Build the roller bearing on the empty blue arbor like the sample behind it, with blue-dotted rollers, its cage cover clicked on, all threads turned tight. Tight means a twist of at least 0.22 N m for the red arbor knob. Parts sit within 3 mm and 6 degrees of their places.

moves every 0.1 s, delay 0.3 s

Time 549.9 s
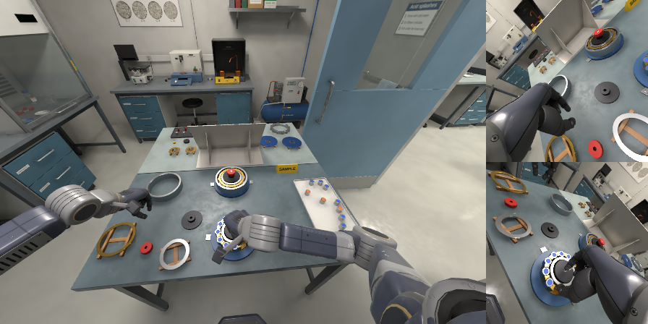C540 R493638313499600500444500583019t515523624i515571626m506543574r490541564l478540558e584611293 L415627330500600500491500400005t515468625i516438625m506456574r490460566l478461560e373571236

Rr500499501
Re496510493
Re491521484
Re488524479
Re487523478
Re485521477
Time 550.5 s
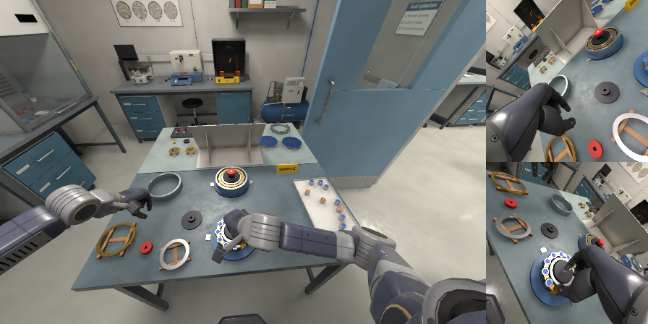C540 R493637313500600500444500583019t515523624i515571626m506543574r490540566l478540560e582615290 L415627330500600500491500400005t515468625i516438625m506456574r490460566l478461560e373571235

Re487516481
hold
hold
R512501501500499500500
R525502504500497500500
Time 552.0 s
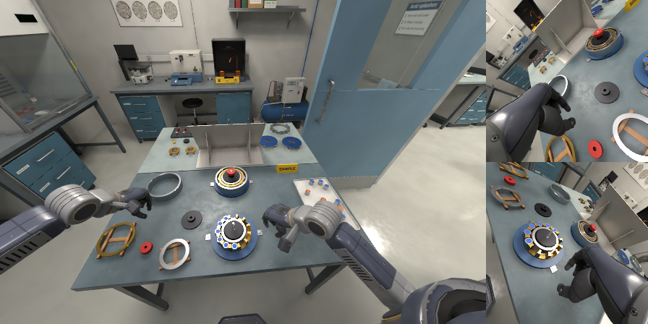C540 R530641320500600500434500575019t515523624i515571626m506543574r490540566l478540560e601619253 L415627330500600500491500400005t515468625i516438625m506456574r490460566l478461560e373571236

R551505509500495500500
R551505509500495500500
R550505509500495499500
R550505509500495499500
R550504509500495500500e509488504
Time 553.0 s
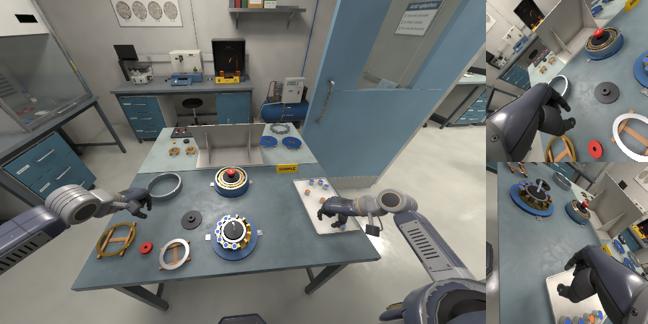C540 R585647332500600500421500561019t515523624i515571626m506543574r490540566l478540560e614606243 L415627330500600500491500400005t515468625i516438625m506456574r490460566l478461560e373571236

R526516504500497499500
R512518501
R503511499
hold
R499500498
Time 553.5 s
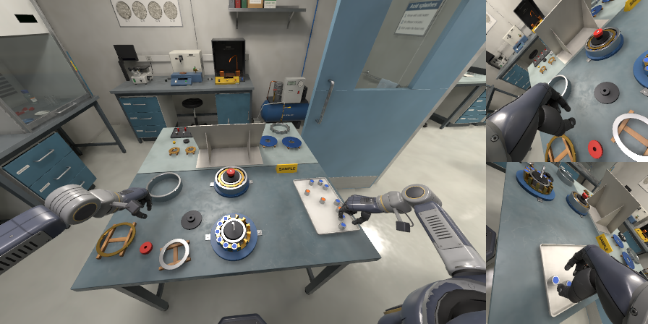C540 R608654336500600500416500554019t515523624i515571626m506543574r490540566l478540560e616602251 L415627330500600500491500400005t515468625i516438625m506456574r490460566l478461560e373571236

hold
hold
hold
R499499500
hold
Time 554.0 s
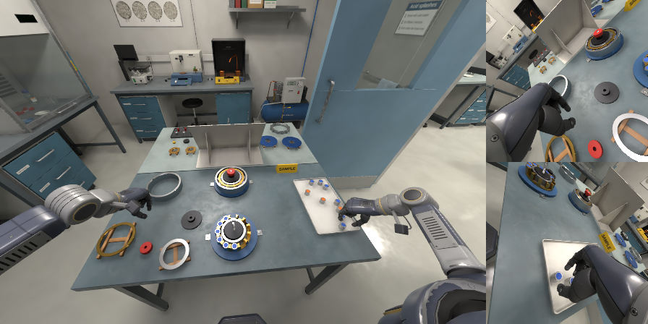C540 R609656336500600500416500554019t515523624i515571626m506543574r490540566l478540560e616602251 L415627330500600500491500400005t515468625i516438625m506456574r490460566l478461560e373571236

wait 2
R497507499
R495514499t501504500i500495500
R496516499t501505500i500494500
R498513499t500505500i500494500
R500508499t500504500i500493500
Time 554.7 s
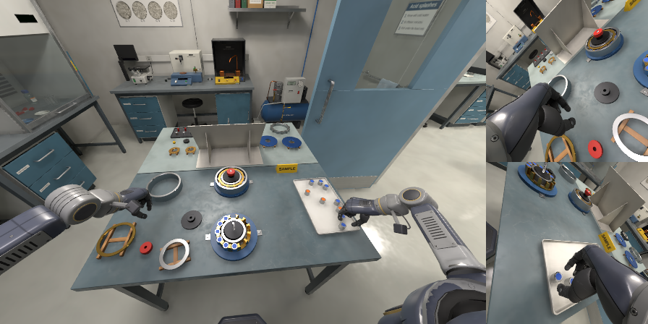C540 R608658337500600500416500554019t515523624i515571626m506543574r490540566l478540560e615604251 L415627330500600500491500400005t515468625i516438625m506456574r490460566l478461560e373571236

Rt499504500i500493500
Rt500501500i500497499
Rt501506498i501493497m500500499r500500499l501500499
Rt501512496i502488495m501500497r500500497l501500497
R500498499t501516495i502486495
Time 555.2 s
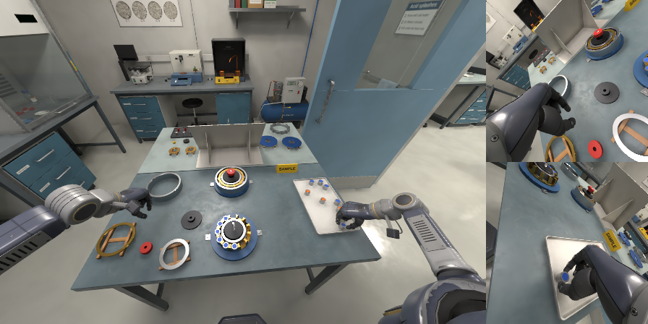C540 R607663337500600500416500554010t515528625i515563627m506543574r490540566l478540560e614606251 L415627330500600500491500400005t515468625i516438625m506456574r490460566l478461560e373571236

R498487499t501515496i502487496m500500497r500500497e504494499
R493477500500501501500m500500497r500500497l500500498e506491497
R478476501500502501500m500500497l500500498e503496495
R461480501500504500500m500500497r500500497l500501498e499502494
R451486502500505500500m500500497r500500497l501501498e496506495
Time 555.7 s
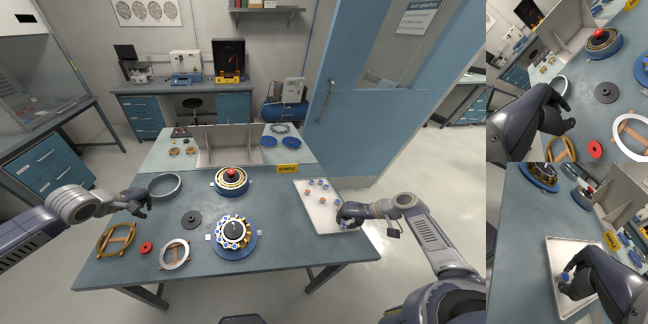C540 R606659337500600500416500555009t515529624i515562625m506544571r490540563l479540557e615604250 L415627330500600500491500400005t515468625i516438625m506456574r490460566l478461560e373571236

R447491503500505500500e495508499
R446494503500505500500m500500497r500501497l500501498e494508503
R447494502500505500500e494507506
R447494502501505500500m500500497l500500498e494507510
R446495502501505501500m500501498r499501499l500501498e494507514
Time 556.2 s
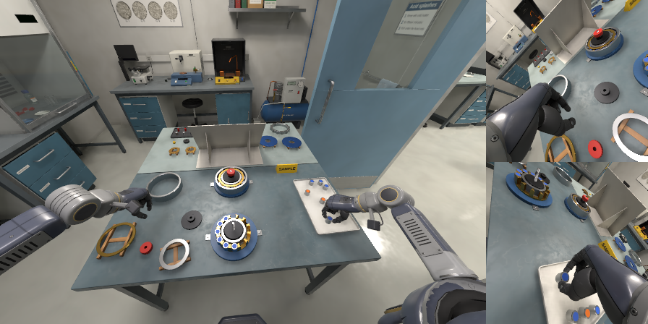C540 R583651338500600500421500561009t515529624i515562625m507544567r491540559l479541554e613606249 L415627330500600500491500400005t515468625i516438625m506456574r490460566l478461560e373571236

R447494503500505501500
R447494503500505501500
R447495502500506500500t502514496m500501499r500502499
R447495502500506500500
R447494503500505500500
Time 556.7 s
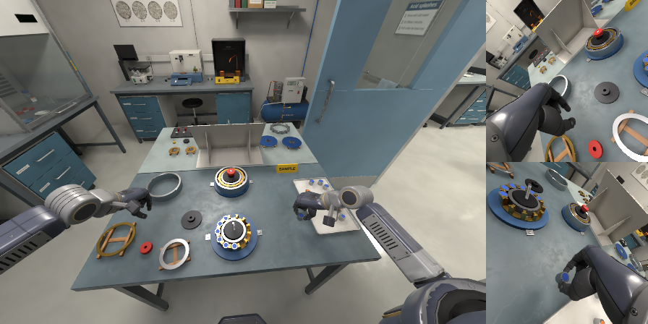C540 R554648340500600500427500568009t515529624i515562625m507545564r490541557l478542551e609610258 L415627330500600500491500400005t515468625i516438625m506456574r490460566l478461560e373571236

R447494503500505501500e480504535
R447494502501505501500e476503535
R447494502501505500500e472503536
R448494502500506500500e468501537
R448495502500506501500e465499535
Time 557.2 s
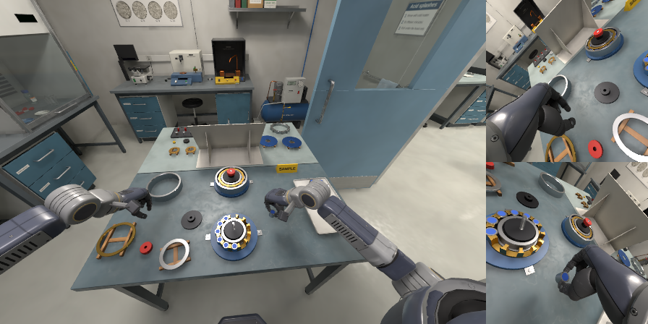C540 R525646342500600500434500575010t515529624i515562625m507545563r490543556l478542551e599613276 L415627330500600500491500400005t515468625i516438625m506456574r490460566l478461560e373571236

R449497502501505501500e464497532
R454501502501504500500
R470509501500503500500
R487516500
R498512499
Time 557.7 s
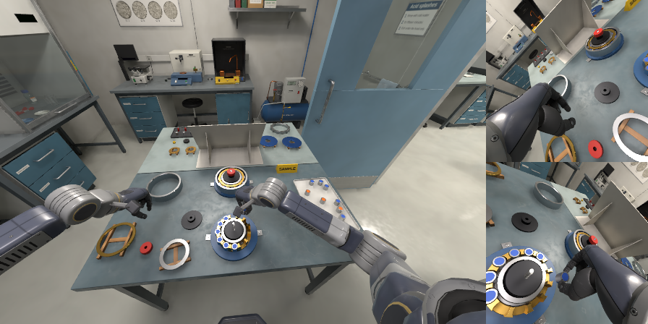C540 R496644344500600500442500581010t515529624i515562625m507545563r490543556l478542551e580612294 L415627330500600500491500400005t515468625i516438625m506456574r490460566l478461560e373571235

hold
hold
hold
R500504499
R500510499t501511497i502490497
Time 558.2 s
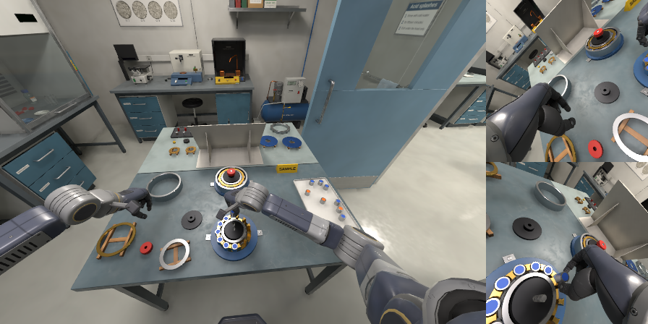C540 R490649344500600500443500582010t515529624i515562625m507545563r490543556l478542551e577614294 L415627330500600500491500400005t515468625i516438625m506456574r490460566l478461560e373571235

R500513499t500504499i500497499
R501511499t500499500i500501500
R501506499t500498500i499502500
Rt500497500i500503500
Rt500496500i500504500
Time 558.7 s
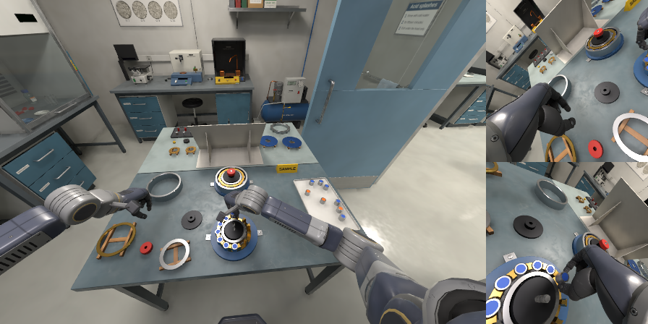C540 R490654344500600500443500582011t515529624i515563625m507545563r490543556l478542551e577616292 L415627330500600500491500400005t515468625i516438625m506456574r490460566l478461560e373571235

R502498499i500505500m500498504r500498504l500498503
R507489499m500499506l500499503
R514481500500499500500r500498507l501498506e512492502
R530485500500496500500t500499500i500501500m500500506r500500504l500499503e524493493
R546494500500494500500m500500502r500500504l501498504e534497480
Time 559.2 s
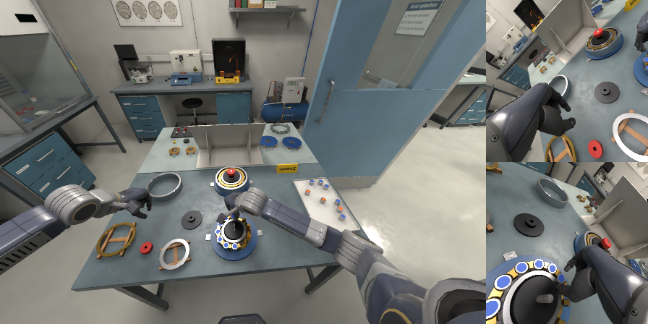C540 R490654344500600500443500582017t515524624i515569625m507544565r490542558l478541552e578616292 L415627330500600500491500400005t515468625i516438625m506456574r490460566l478461560e373571235

R554499499500494500500m500500502r500500502l500499503e537499472
R556499500500494500500m499500502r500500502e535497470
R555499500500493500500r500500502l500500502e533493471
R555500500500493500500m500500502e530491472
R555500501500493500500m500500502r500499501e526490473
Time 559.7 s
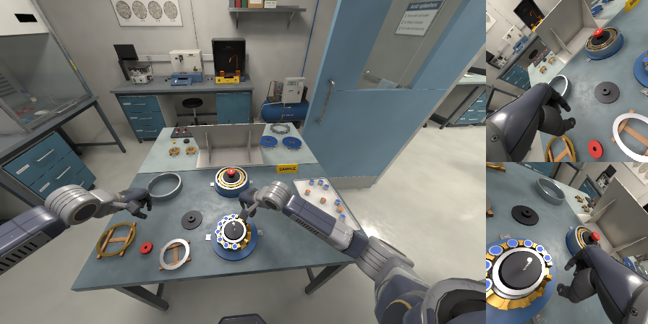C540 R511649344500600500437500577019t515523624i515570625m507544570r490541564l479539558e594614281 L415627330500600500491500400005t515468625i516438625m506456574r490460566l478461560e373571235

R555500501499493500500e522489476
R556500500499493499500e519489478
R555499500500493500500m500500501e516490480
R555499500500493500500
R555500500500493500500
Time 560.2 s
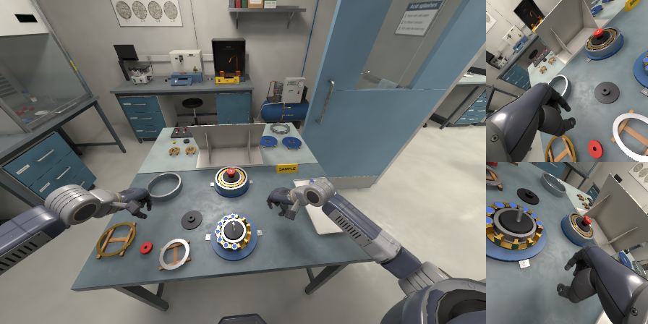C540 R538649345499600500428499569019t515523624i515571625m506544573r490540566l478539560e606610268 L415627330500600500491500400005t515468625i516438625m506456574r490460566l478461560e373571235

R554500500500493500500
R554500500500493499500e509489495
R555499500500493499500e509488499
R555499501500493500500e507488503
R554500500500493500500e506488507
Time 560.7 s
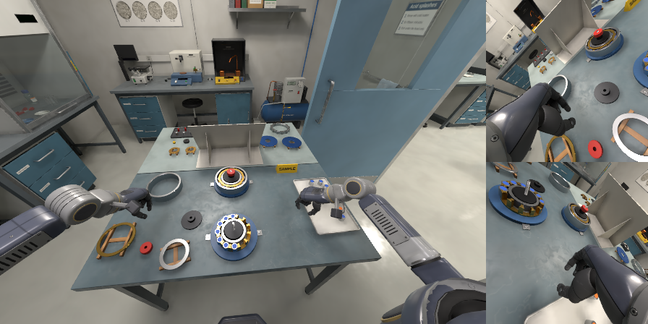C540 R571649346499600500419499559019t515523624i515571625m506543574r490540566l478539560e613604258 L415627330500600500491500400005t515468625i516438625m506456574r490460566l478461560e373571236

R553500500500493499500e505487511
R552502500500494499500e504487515
R547505500500494500500e502487517
R531513500
R515518500500498499500
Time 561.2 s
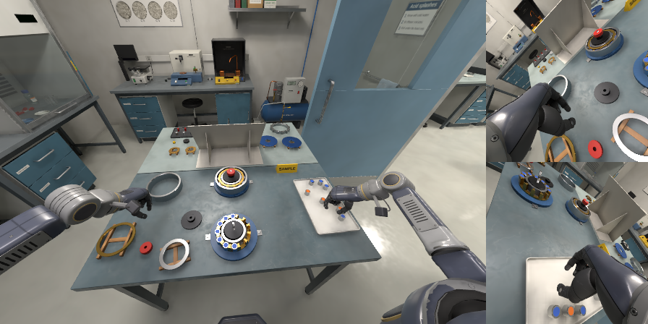C540 R601649346499600500412499548019t515523624i515571625m506543574r490540566l478539560e616598262 L415627330500600500491500400005t515468625i516438625m506456574r490460566l478461560e373571236

R504513499
hold
hold
hold
R498507498
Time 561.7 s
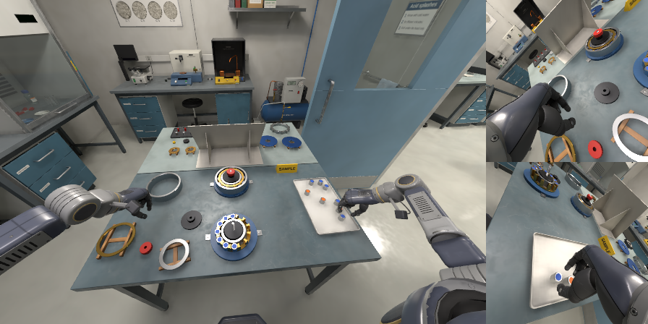C540 R612655347499600500410499543019t515523624i515571625m506543574r490540566l478539560e615597266 L415627330500600500491500400005t515468625i516438625m506456574r490460566l478461560e373571235

R496515498500500499500t500503500i500496500
R497517499t500504500i500495500
R499514499t500504500i500495500
R499508499t500504500i500495500
R499502499t500503500i500494500
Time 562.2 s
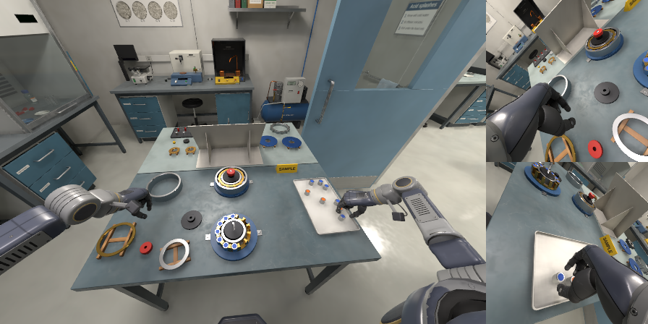C540 R612659346500600500410500543018t515524624i515570625m506543574r490540566l478539560e615598266 L415627330500600500491500400005t515468625i516438625m506456574r490460566l478461560e373571236

Rt500503500i500494500
Rt500502500i500496499
Rt500508498i501492497m500500498r500500498l501500499
R500498499t501514496i502488495m500500497r500500497l501500497
R499488499t501515496i502487496
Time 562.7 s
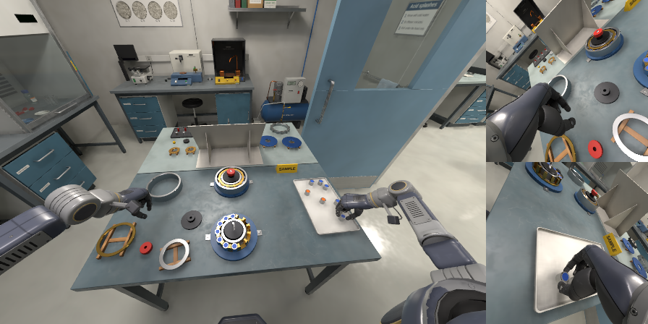C540 R611663346500600500410500543011t515528624i515564626m506544574r490540566l478539560e614600267 L415627330500600500491500400005t515468625i516438625m506456574r490460566l478461560e373571236

R495476498t501515496i502487496m500500497r500500497l501500497e507492494
R481473493m500500497r500500497l501500497e507495486
R466476489i502486496m500500497e504502481
R455484487m500500497r500500497l500500498e500508480
R451491485m500500497l500500498e498511482
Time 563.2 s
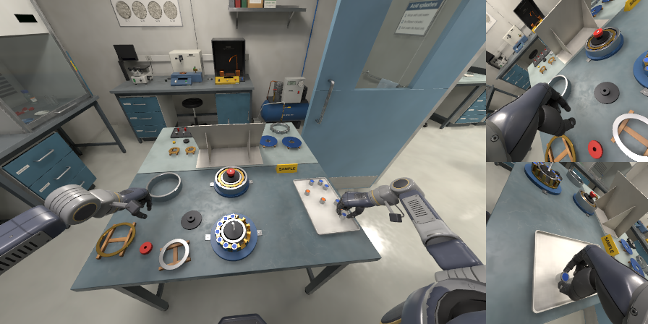C540 R610656346501600500410501543009t515529624i515562625m506544571r490540562l479539556e616598263 L415627330500600500491500400005t515468625i516438625m506456574r490460566l478461560e373571235

R449494485m500500497r500501497e496511485
R449495485e495510489
R449495485t502515496m500500497l500501499e495510492
R448495485e495509496
R449495485m500501498r499501499l500501499e494508499
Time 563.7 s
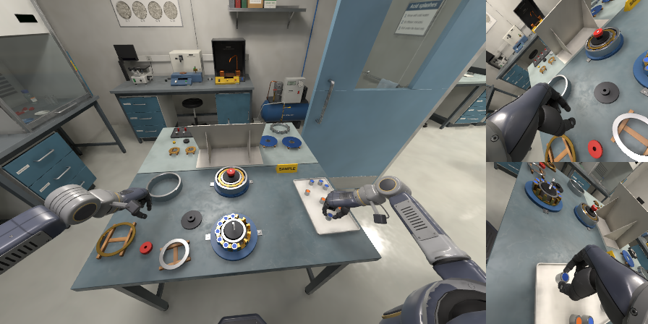C540 R584650339501600500410501543009t515529624i515562626m507544566r491540558l479539553e615603254 L415627330500600500491500400005t515468625i516438625m506456574r490460566l478461560e373571236

R449495485e494507502
R449495485e494507506
R449495485m500500499r500501499l500501499e493508510
R449494485e492508514
R449495485e490507517
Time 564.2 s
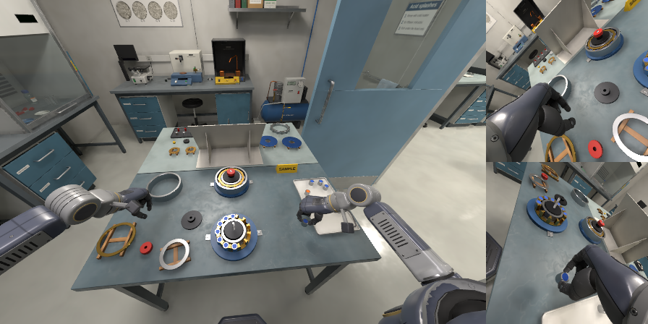C540 R556648331501600500410501543009t515529624i515562626m507545563r490541557l479540552e612608254 L415627330500600500491500400005t515468625i516438625m506456574r490460566l478461560e373571236

R449495485e488508520
R449495485e485509524
R450495485e482509527
R450495485e478509529
R451498485e475510528
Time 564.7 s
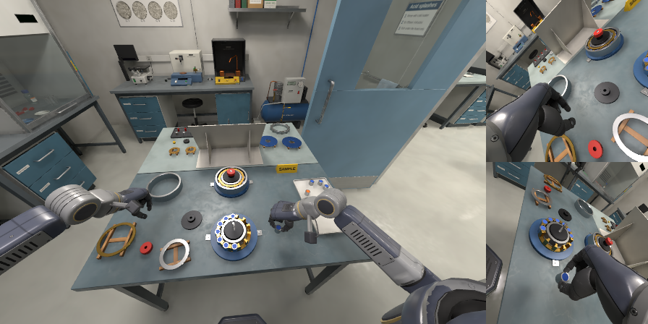C540 R531646324501600500410501543009t515529624i515562626m507545562r490542556l478541551e607611261 L415627330500600500491500400005t515468625i516438625m506456574r490460566l478461560e373571236

R456502486e474510524
R472509491e482509511
R488515496e491507498
R497511498e497504495
R501504498e500501498
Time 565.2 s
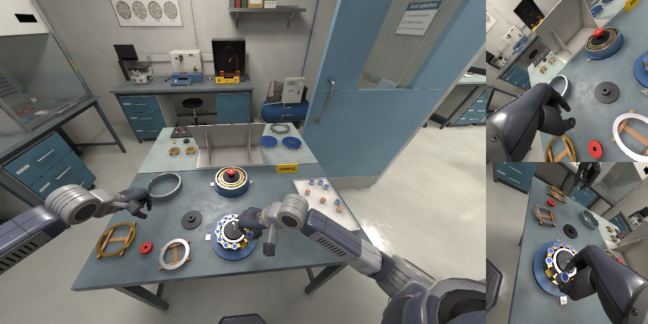C540 R502645316501600500410501543009t515529624i515562626m507545562r490542556l478541551e594617276 L415627330500600500491500400005t515468625i516438625m506456574r490460566l478461560e373571236

hold
hold
hold
hold
hold
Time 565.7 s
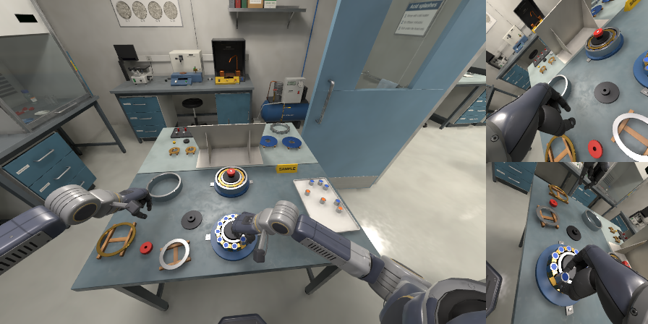C540 R501649315500600500410500543009t515529624i515562626m507545562r490542556l478541551e593618275 L415627330500600500491500400005t515468625i516438625m506456574r490460566l478461560e373571236

R502499499
hold
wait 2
R499505499
R498511500t501511497i502490497r500501500
R499513500t500504499i500496499
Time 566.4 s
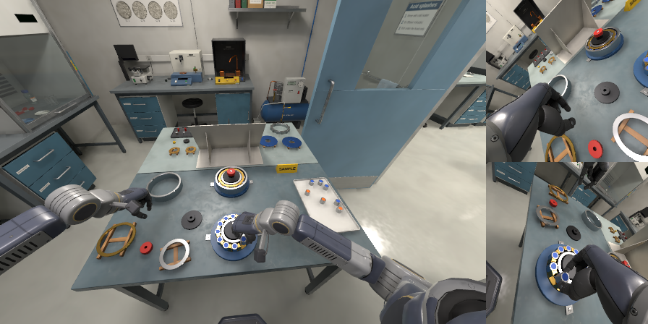C540 R501649315500600500410500543009t515529624i515562626m507545562r490542556l478541551e593618275 L415627330500600500491500400005t515468625i516438625m506456574r490460566l478461560e373571236

R500511499t500499500i500501500r500499500
R501507499t500498500i500502500r500499500
Rt500497500i500503500
Rt500496500i500504500
R501498500500501500500i499508500m500499505r500500503l500500503
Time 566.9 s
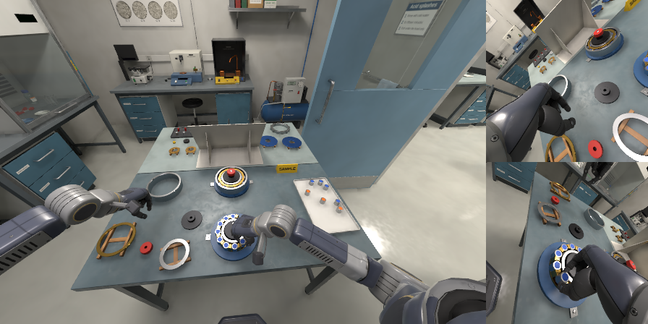C540 R500655316501600500410501543012t515528624i515564626m507545562r490542556l478541551e593619273 L415627330500600500491500400005t515468625i516438625m506456574r490460566l478461560e373571236

R504490502500502500500i499508500m500499506r500499503l500499503
R509482506500503500500i500504500m500501507r500499507l501498506
R521486516500507500500m500500506l500499504
R532493526500511500500i500498500m500500505l500500503
R538498531500513500500m500500502r500500502l500500502
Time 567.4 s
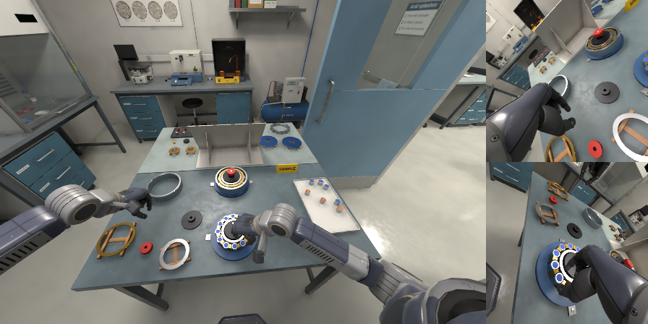C540 R501652317500600500411500545019t515524624i515572626m507544567r490541559l478540553e593619273 L415627330500600500491500400005t515468625i516438625m506456574r490460566l478461560e373571236

R540499533500514500500m499500502r500500502l501499502
R540499533500514500500r500500502l501499502e511494494
R539500533500514500500r500500502e510493497
R539500533501514500500m500500501
R539499533501514500500
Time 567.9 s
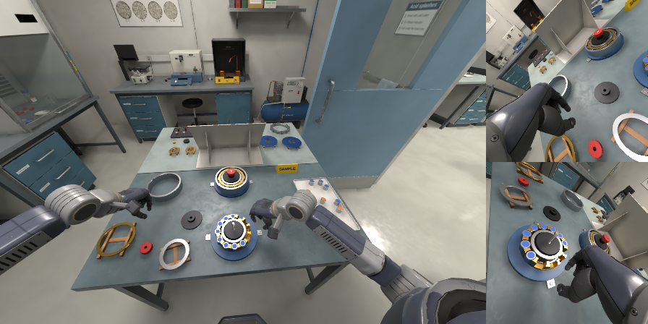C540 R521649334500600500424500565019t515523624i515571626m506544573r490540565l479539559e599616269 L415627330500600500491500400005t515468625i516438625m506456574r490460566l478461560e373571236

R540499533500514500500
R539500533500513500500
R538500533501513500500e504492508
R539499533501514499500e504490510
R540499532500514499500e503491511
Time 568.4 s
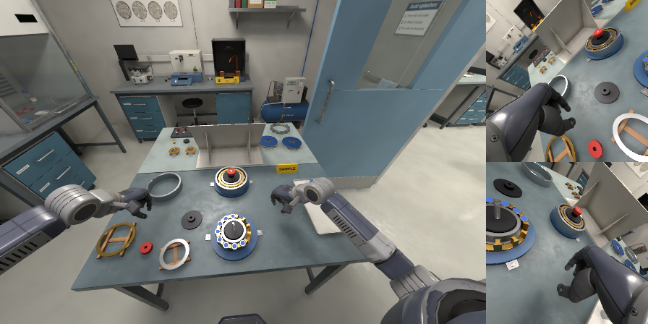C540 R543649353500600499444500583019t515523624i515571626m506544574r490540566l479539559e602613270 L415627330500600500491500400005t515468625i516438625m506456574r490460566l478461560e373571236

R539499532501514500500e501491513
R539500532501514500500e501490514
R538500533500514500500
R538499533500514500500
R538499532501514500500
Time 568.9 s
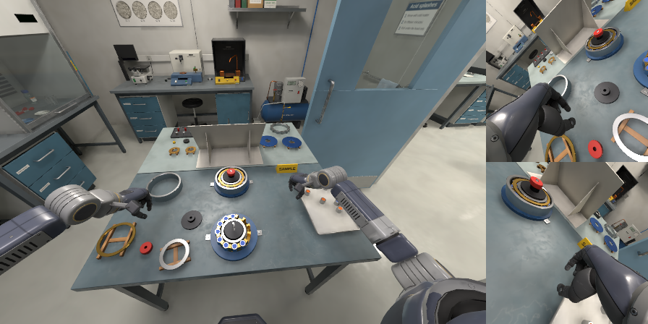C540 R564649371500600500468500595019t515523624i515571626m506544574r490540566l479539559e603608276 L415627330500600500491500400005t515468625i516438625m506456574r490460566l478461560e373571235

R539499532501514499500
R539500532501514499500
R536502531501513500500e491483525
R532506528501512500500e489484525
R521512518501508499500
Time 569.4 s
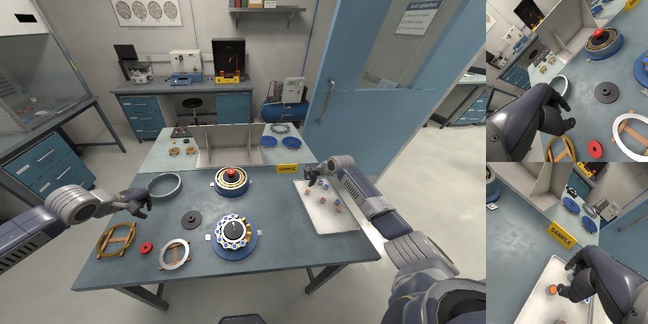C540 R583649388500600499491501600019t515523624i515571626m506544574r490540566l479539559e602603284 L415627330500600500491500400005t515468625i516438625m506456574r490460566l478461560e373571235

R509517507
R503511500
R501503498
hold
hold
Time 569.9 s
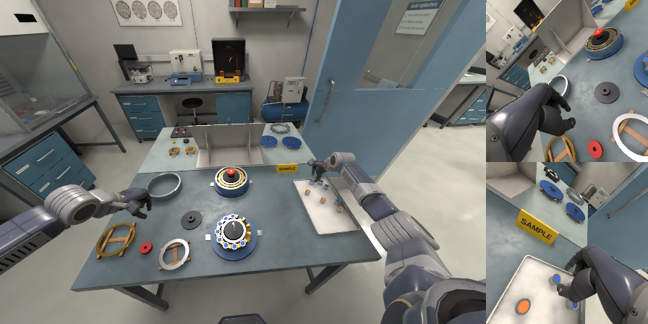C541 R595655398500600500506500600019t515523624i515571626m506544574r490540566l479539559e596598294 L415627329500600500491500400005t515468625i516438625m506456574r490460566l478461560e373571235

hold
hold
R499499499
hold
R499499499
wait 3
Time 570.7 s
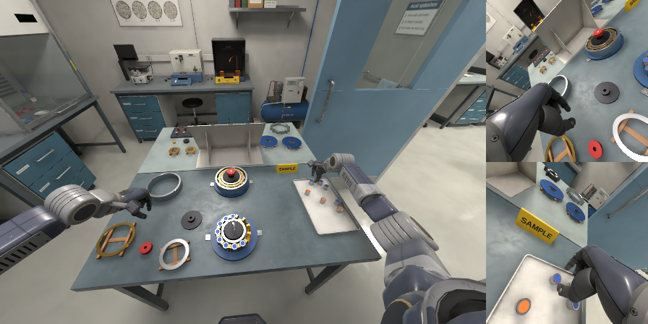C540 R595655399500600500505500600019t515523624i515571626m506544574r490540566l479539559e596598294 L415627329500600500491500400005t515468625i516438625m506456574r490460566l478461560e373571235

R499507498
R497514498t500504500i500494500
R498516498t500505500
R499514499t500505500i500493500
R500508499t500505500i501493500
Rt500504500i501493500
Rt500503499i500495499
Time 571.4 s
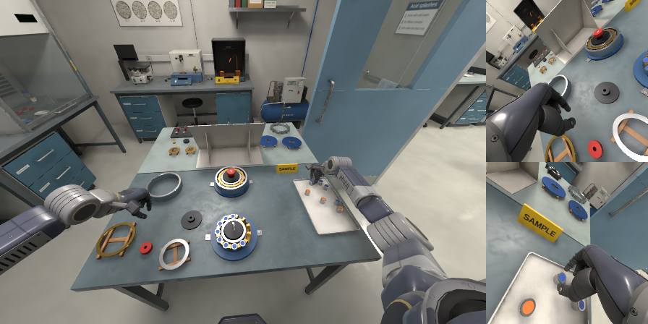C540 R594660398500600500505500600014t515526624i515567626m506544574r490540566l479539559e595600294 L415627329500600500491500400005t515468625i516438625m506456574r490460566l478461560e373571235

Rt501509497i501491496m500500498r500500498l500501499
Rt501514496i502486495m500500497r500500497l501500497
R500498498t501515495
R499488498t501515496i502486496m500500497r500500497l501500497
R495478496m500500497r500500497l500500497
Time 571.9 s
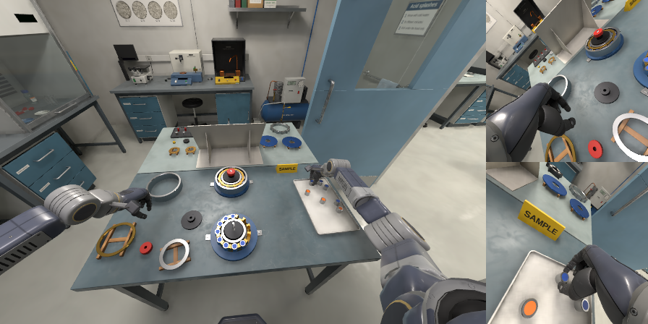C540 R594662399500600500505500600011t515528625i515563626m506544574r490540566l479539559e594600295 L415627329500600500491500400005t515468625i516438625m506456574r490460566l478461560e373571235

R483475489t502514496m500500497
R470478481500499500500m500500497r500500497l500500498e512502487
R461485476m500500497l500501498
R457491474499498501500m500500497r499500497
R455494474
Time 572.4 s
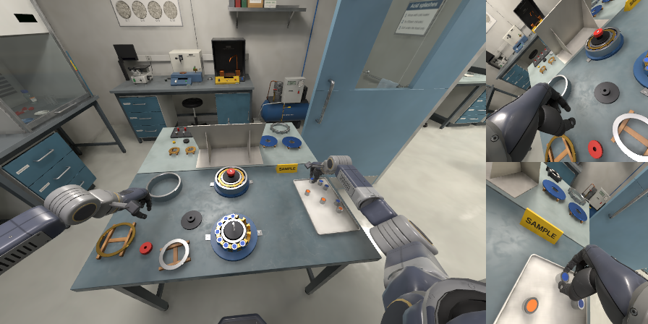C541 R590656396500600500505500600009t515529624i515562626m506544569r491540561l479539555e597600292 L415627329500600500491500400005t515468625i516438625m506456574r490460566l478461560e373571235

R456495474500498500500m500500497r500501498l500501499
R456495473500498500500e497509494
R456494473499498500500e496507497
R456494474499498500500m500501499r500501499l500501499e493507500
R456495474500498500500e491508501
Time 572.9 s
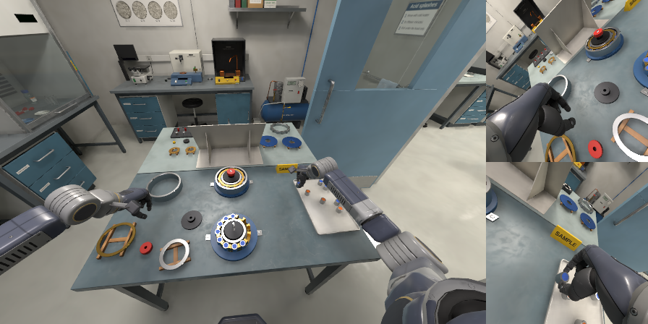C540 R565650382500600500502500600009t515529624i515562626m506544564r490541557l479540552e598607284 L415627330500600500491500400005t515468625i516438625m506456574r490460566l478461560e373571235

R456495474500498500500e490507503
R456495473r499501499e488506505
R456494474499498500500e486505508
R456494474e484505509
R456495473500498500500e483504511
